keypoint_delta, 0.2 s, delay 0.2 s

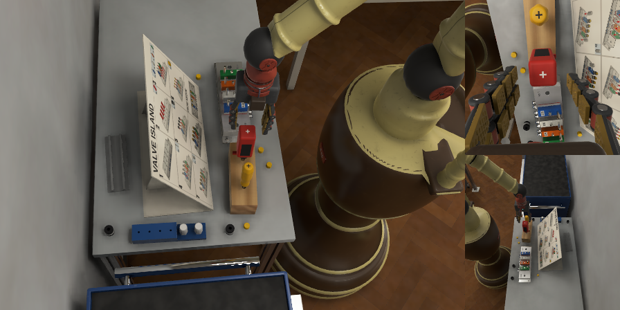R 112 1012 616, 0 100 0, -100 0 -2, 64. Base. Camera 1280, 6 89 46, 100 -7 0

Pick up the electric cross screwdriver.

R500530499501500502501500500 B500500500
